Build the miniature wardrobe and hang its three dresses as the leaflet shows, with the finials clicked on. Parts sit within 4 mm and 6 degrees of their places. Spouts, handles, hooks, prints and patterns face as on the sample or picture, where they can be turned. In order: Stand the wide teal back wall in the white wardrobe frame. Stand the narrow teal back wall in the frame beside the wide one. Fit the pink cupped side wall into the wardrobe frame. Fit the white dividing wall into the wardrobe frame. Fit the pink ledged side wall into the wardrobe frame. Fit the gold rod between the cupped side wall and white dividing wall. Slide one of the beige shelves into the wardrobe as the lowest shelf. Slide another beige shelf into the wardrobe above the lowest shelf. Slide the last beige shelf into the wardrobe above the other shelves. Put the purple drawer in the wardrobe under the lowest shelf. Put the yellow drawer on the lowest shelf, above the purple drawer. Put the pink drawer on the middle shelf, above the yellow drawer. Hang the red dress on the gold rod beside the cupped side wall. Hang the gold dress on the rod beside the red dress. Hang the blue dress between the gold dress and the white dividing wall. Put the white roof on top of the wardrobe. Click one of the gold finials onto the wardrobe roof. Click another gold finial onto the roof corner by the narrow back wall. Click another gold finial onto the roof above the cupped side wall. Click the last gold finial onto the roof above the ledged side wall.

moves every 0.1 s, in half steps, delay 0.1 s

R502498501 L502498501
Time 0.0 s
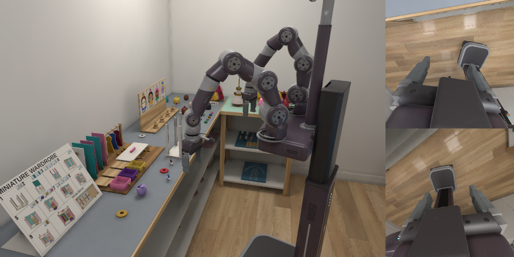C522 R583650665500600499555500583094e622537647 L500667544499600500555500584094e540553551

L507498495
L516498486500498500500
R504500500 L531498471500494500500
L543498457500492500500
L558500445500492500500
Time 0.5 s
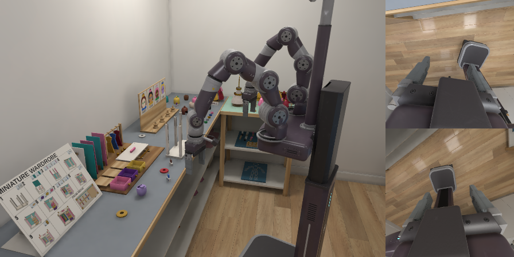C522 R583650665501600499555500583094e622537647 L505667539500600500552500585094e542552549

R503498499 L573502439500490500500
L582504439500488500500
L588506444498488499500
L591508451498488499500
L595510457499486497500
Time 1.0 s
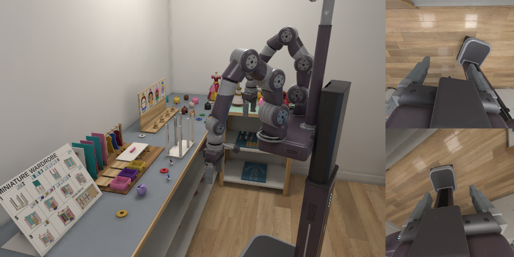C522 R583650665500600499555500583094e622537647 L525668523499600501543500590094e551549539

L598512468499486497500
L601514476498486499500
L600518486498486499500
L595520495499486497500
L582518502499488497500
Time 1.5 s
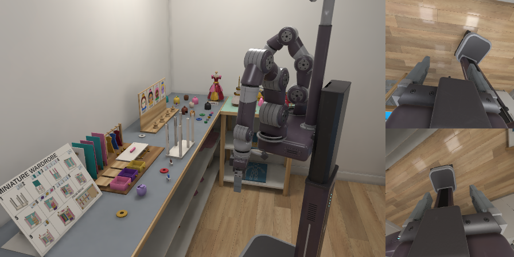C522 R583650665500600499555500583094e622537647 L552673516499600500531500595094e563548530

Re500498500 L567514506499490497500e535510489
L546510506500492500500e529510497
Re501498498 L530506507500496500500e522508505
Re500496500 L518504505500498500500e516506508
L512502502e510504503
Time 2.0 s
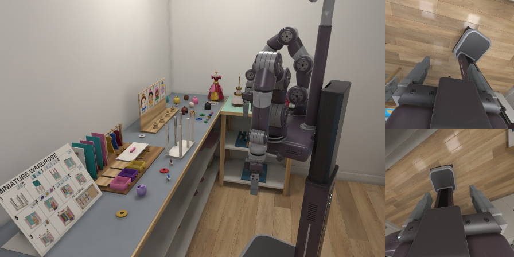C522 R583649665500600500555500583094e622537647 L566677517500600500524500597094e571550527

Le505502503
hold
hold
hold
Re497500501 Le500500500
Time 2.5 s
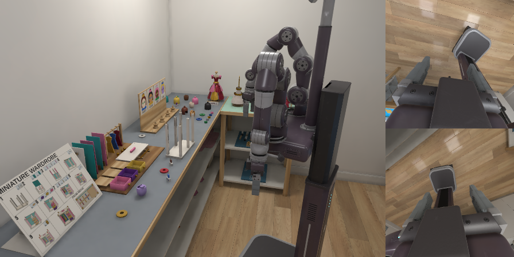C522 R583649665500600499555500583094e622537647 L567677517500600500524500597094e572551528

R502496501e497494501 L502494501e500496500
R502484501e500484500 L502484501e501484498
R499470502e504474497 L501470503e501472503
R499460502e509470496 L501460503e504462509
R502464501e506470497 L500464500e503466506
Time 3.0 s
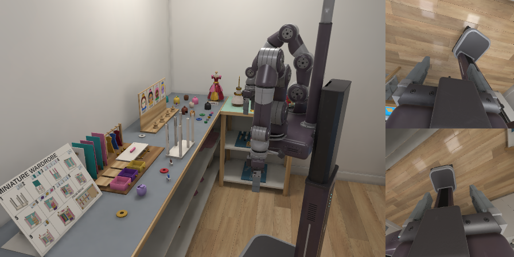C522 R583645665500600499555500583094e623534647 L567672517500600500524500597094e573547528

R502472501e500472500 L502472501e500474500
R502474501e497472501 L502472501e500472500
R500470500e500472500 L500470500e500470500
R499472502e500472500 L500470500e498472499
R501474503e499474502 L501472503e498472499
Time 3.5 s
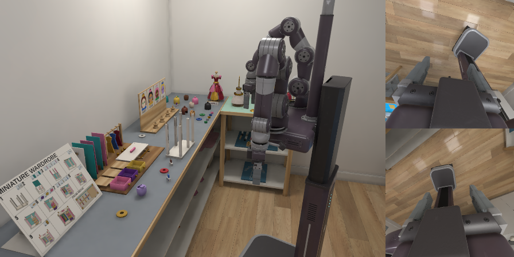C522 R583636665500600499555500583094e624526646 L567664517500600500524500597094e573539529

R502474501e500472500 L501474503e498474499
R502470501e501472498 L502472501e500472500
R502472501e500472500 L502472501e500472500
R502472501e500472500 L502470501e500472500
R500472500e500472500 L500470500e500472500
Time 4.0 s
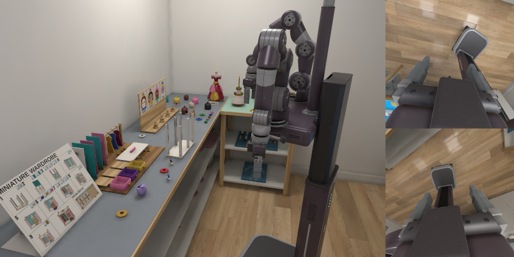C522 R583629665500600499555500583094e624518646 L567656517500600500524500597094e573531529

R499474502e497472501 L499472502e498474499
R501472503e499472502 L501472503e500472500
R502472501e500472500 L502472501e500474500
R502474501e497474501 L502474501e499474497
R502484501e491476504 L500482500e494482490
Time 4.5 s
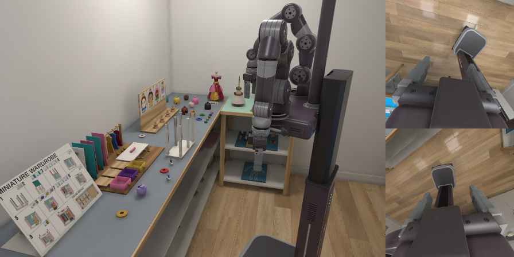C522 R583621665500600499555500583094e623510646 L567648517500600500524500597094e573524529

L500494500
hold
R499498502
hold
hold
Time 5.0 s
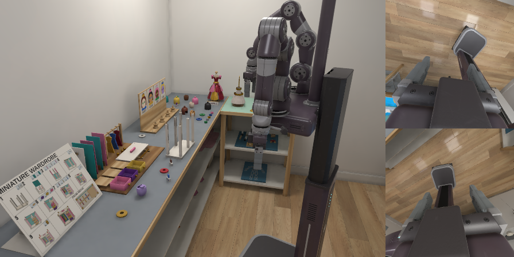C522 R583620665500600499555500583094e622507647 L566647517500600500524500597094e572521528

B501501502
B505504509
B511508518
B516512527
B521517536
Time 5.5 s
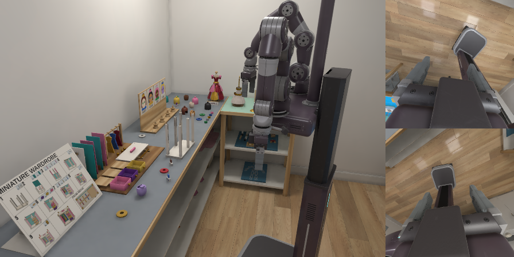C522 R577620663500600499552501585094e618507647 L566647515499600500520500598094e571521526

B526521545
B530524553
B533528560
B536531566
B539533571
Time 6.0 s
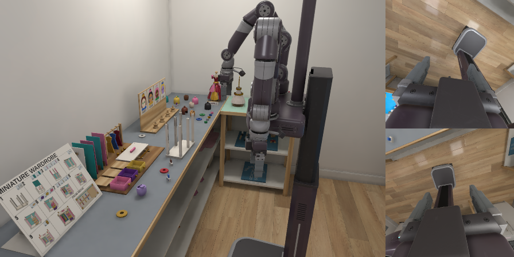C522 R543620648500600499534500594094e589507641 L561647501500600500500500600094e565521514

B542535574
B543537577
B543538579
B544538579
B544537578
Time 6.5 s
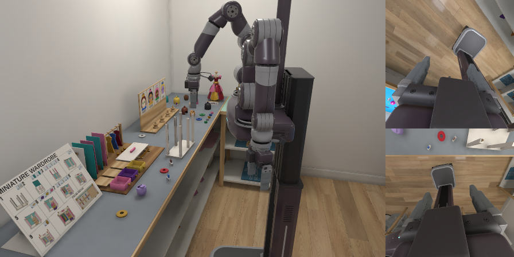C522 R499620615501600500506500600094e546507622 L560647479500600500471500596094e560521493

B542536577
B540535574
B538533569
B536530564
B533527558
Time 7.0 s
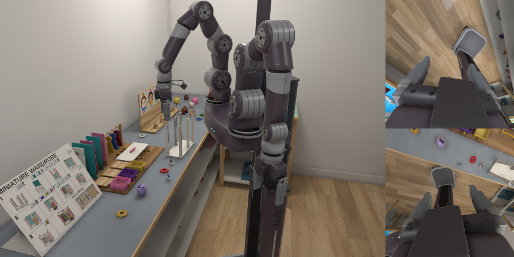C522 R468620572501600500478500597094e511507591 L565647458500600500445500584094e561521472

B529523551
B524520543
B520516535
B515511526
B509507516
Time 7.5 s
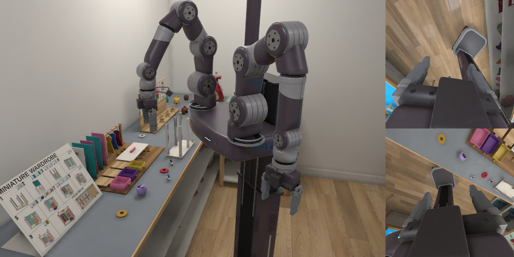C522 R456620542501600500461500592094e494507567 L570647447500600500432500573094e565521459

B504503507
hold
hold
hold
hold
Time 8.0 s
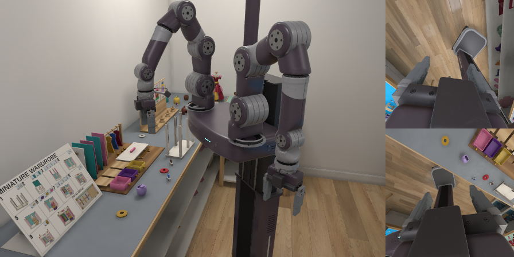C522 R455620539501600500459500591094e491507562 L571647446500600500430500572094e565521457

hold
R489504508500502500500
R477510518500506500500
R460516529499508502500
R444522538500512504460
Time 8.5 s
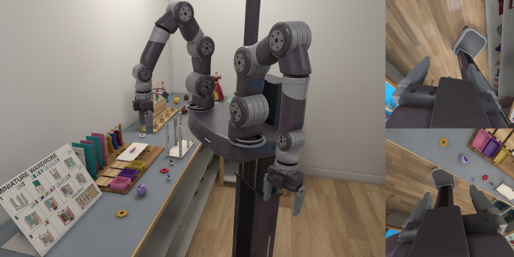C522 R452621541501600500462500593094e489508562 L571647446500600500430500572094e565521456

R432528548500516504460
R422532554500518504460
R417534556500518504468
R416534558500518504500
R418534559501518507500
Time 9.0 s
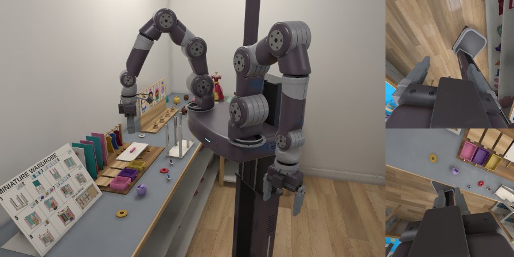C522 R432630555498600499477501597026e474514564 L571647446500600500431500572094e565521457

R418534559501518507500
R418532559502520505500
R418532559502520505500
R418534559501518507500
R418534559501518507500
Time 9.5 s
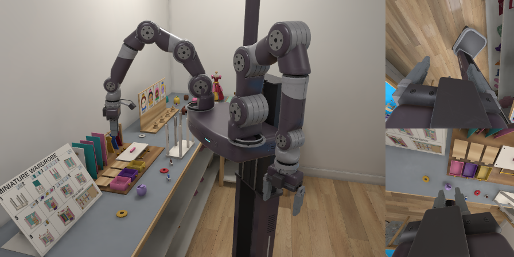C522 R409640570494600499495500600026e457525571 L571647446500600500431500572094e565521457

R419532557502520505500
R419532557502520505500
R418534559501518507500
R418534559501518507500
R421532556502518505500
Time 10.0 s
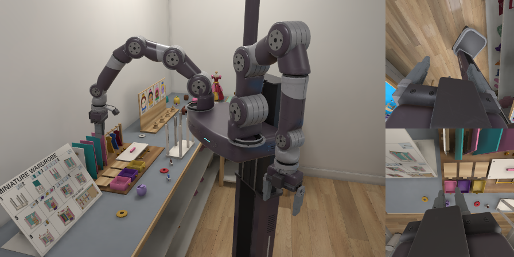C522 R387650586490600501512500599026e443541580 L571647446500600500431500572094e565521457

R426528552503518506500
R438524545503514506500
R453518534502510505500
R468510522500508504500
R481506515501506503500
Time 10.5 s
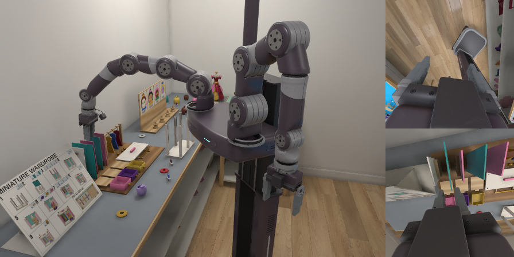C522 R370657597488599503525500597026e434559586 L571647446500600500430500572094e565521457

R489502508
R494500503501502503500
hold
hold
hold
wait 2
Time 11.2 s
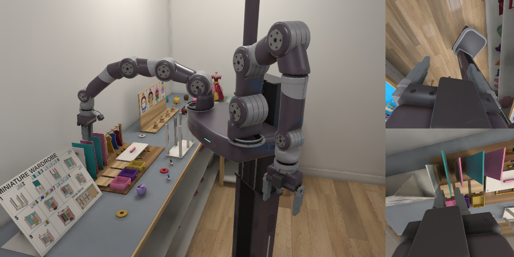C522 R367658599487599504528500596026e433564587 L571647446500600500430500572094e565521457

R503496499
hold
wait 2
R501508498
R499520497
R497532496
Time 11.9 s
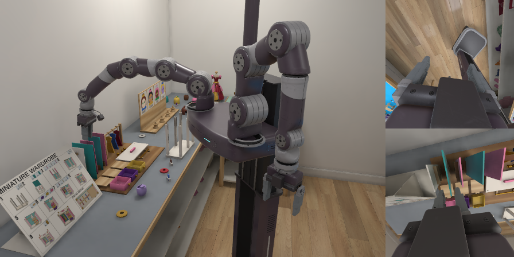C522 R367659599487599504528500596026e433564587 L571647446500600500430500572094e565521457

R496538495
R496538498500498500500
R498534499
R500524500499500502500
R500516500
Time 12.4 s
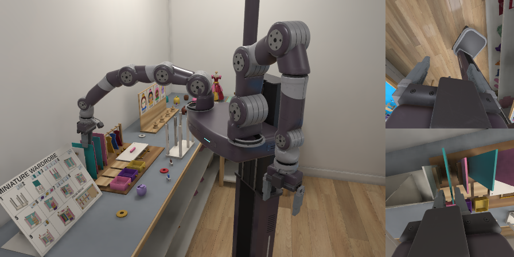C522 R366669598487599504527500596026e431573587 L571647446500600500430500572094e565521457

R502510501
R502506501
hold
hold
R500496500500500500474
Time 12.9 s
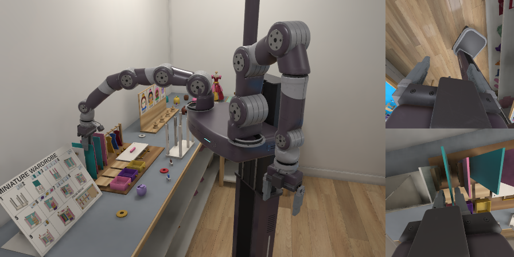C522 R366672598486599503527500596026e431576587 L571647446500600500430500572094e565521457

hold
hold
hold
hold
hold
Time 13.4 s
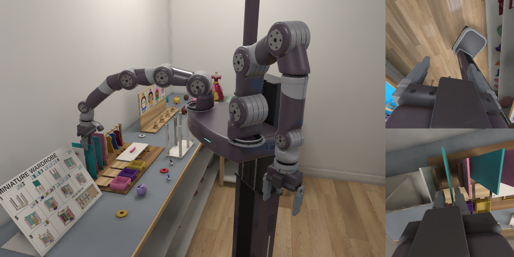C522 R366672598487599503527500596025e431577587 L571647446500600500430500572094e565521457

hold
hold
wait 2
R503484499
R504468500
R507452499
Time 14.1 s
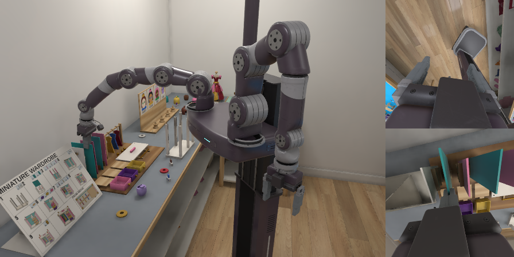C522 R366670598486599503527500596003e431575587 L571647446500600500430500572094e565521457

R513446496500502500500
R529452488500508500500
R547462479500514500500
R568464470500518500500
R585460463499522497500
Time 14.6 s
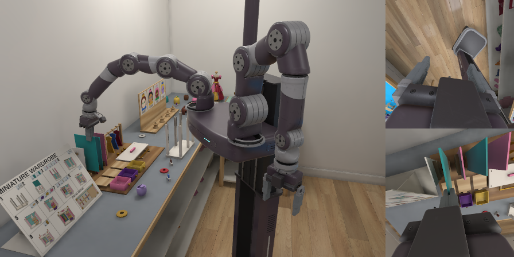C522 R373658595486599505534500594003e435559585 L571647446500600500430500572094e565521456

R595456461499526497500
R596454467501528498500
R598452477499528497500
R599450488499530497500
R597448505499532497500
